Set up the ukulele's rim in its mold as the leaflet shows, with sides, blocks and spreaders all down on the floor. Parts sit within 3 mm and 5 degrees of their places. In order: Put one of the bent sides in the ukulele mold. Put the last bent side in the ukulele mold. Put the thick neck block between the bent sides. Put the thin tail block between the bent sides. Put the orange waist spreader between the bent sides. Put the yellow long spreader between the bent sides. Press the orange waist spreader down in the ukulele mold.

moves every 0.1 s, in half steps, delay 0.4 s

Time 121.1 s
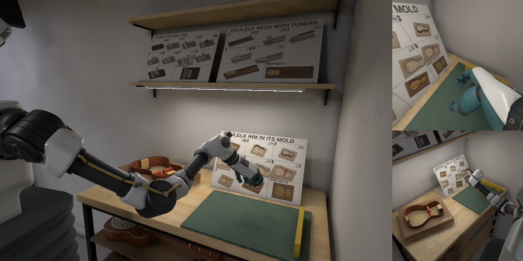C513 R554602469513591540595500470044t515517624i524576626m506576625r490540566l478539559e470584401

B497463469
B497471475
B498479482
B499490491
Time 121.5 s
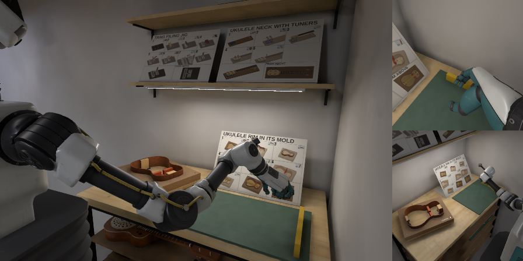C513 R577603444516591539592501461044t515517624i524576626m506576625r490540566l478539559e484584386

hold
hold
hold
hold
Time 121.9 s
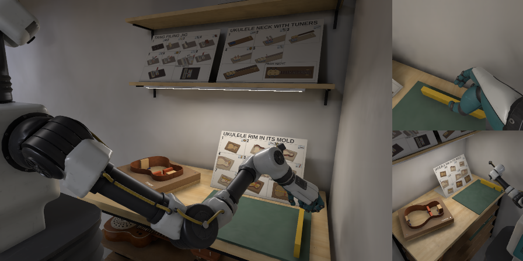C513 R590603425519591538589500455044t515517624i524576626m506576625r490540566l478539559e495584372

hold
hold
hold
hold
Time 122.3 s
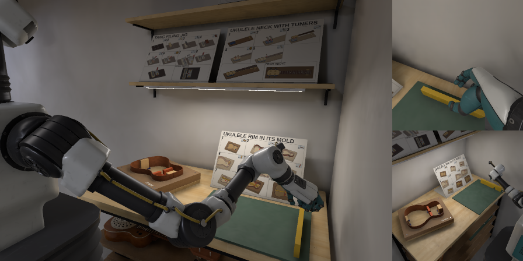C513 R589602426519591538589500455044t515517624i524576626m506576625r490540566l478539559e496584371

hold
hold
hold
hold
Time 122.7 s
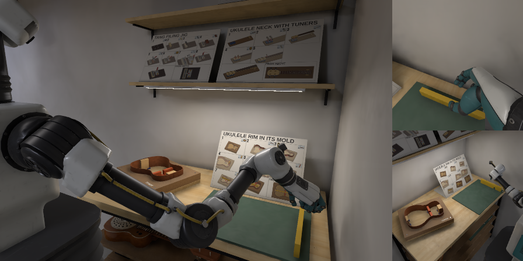C513 R590603425519591538589500455044t515517624i524576626m506576625r490540566l478539559e496584371

hold
R496520501t500505500i500494500m500495500
R495546503
R493570504t500505500i500494500m500495500
R495574505501502498500t500504500i500494500m500495500
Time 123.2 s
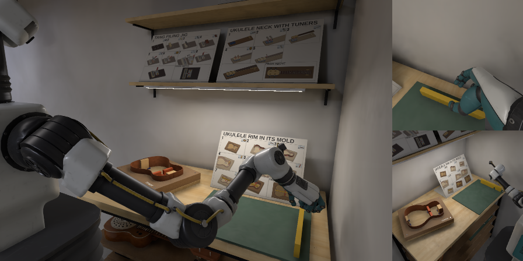C513 R589603425519591538589500455044t515517624i524576626m506576625r490540566l478539559e496584371

R493566502t500504500i500494500m500495500
R496546501t500504500i500494500m500495500
R496522499t500504500i500494500m500495500
Rt500504500i500494500m500495500
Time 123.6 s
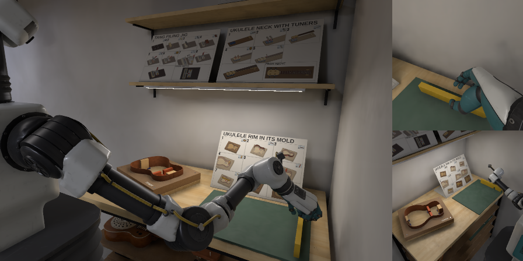C513 R589613426519591538589500455033t515522624i524570626m506571625r490540566l478539559e494586371

Rt499504500i500494500m500495500
Rt499504500i500493500m500495500
Rt500504500i500493499m500495500
Rt500499500i500498499m500495500
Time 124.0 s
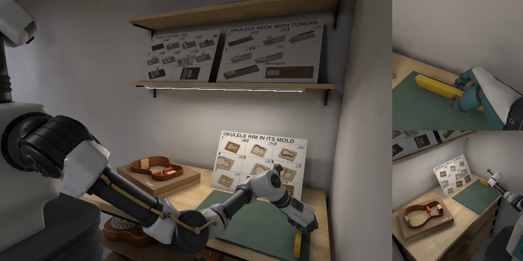C513 R589622426520590538589500454022t516527624i524562626m506564625r490540566l478539559e491589372

Rm500495500
Rt500504499i499497499m500499499
Rt501510498i499495499m500499499r500500499l500501499
Rt501514497i499493499m499497498r500500497l501500497
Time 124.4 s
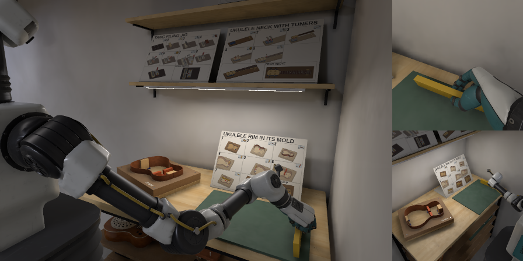C513 R589622426520590538589500454014t515529625i524556626m506558626r490540566l478539559e491589372

Rt501513497i499493498m499495498l501501497
R498484499i498492497r500500497
R498460499r500500497l501501498
R498430499l500500498
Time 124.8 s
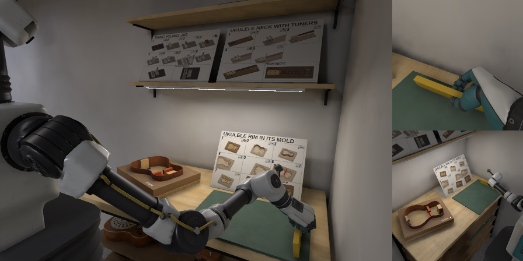C513 R589622426520590538589500454013t515529625i524556626m507557625r490540565l478539559e491589372

R496410499r500500497l500500498
R488404507500496500500
R473404522500492500500r500501497l500501498
R453426543498486499500
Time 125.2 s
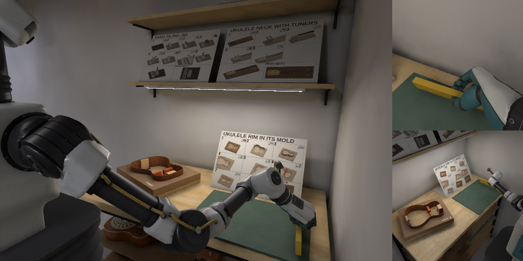C513 R589618426520590538589500454012t514530625i524555626m506557625r490540561l479540556e491589372

R433458563500480500500
R420486574499476502500t502512497r500501498l500501498
R415496576500474500500
R415496578500474500500
